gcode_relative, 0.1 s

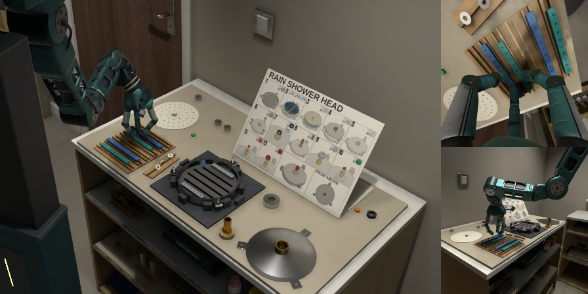R 477 11 79, 0 0 -100, -14 99 0, 29, tips 0 -23 152, 20 11 153, -20 11 152. Base. Camera -820 -784 1171, 74 29 -61, 39 -92 3

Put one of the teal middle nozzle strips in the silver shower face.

G91 G1 X0.2 Y0.2 Z-2.9 A0.0 B0.0 C0.0 S29.2
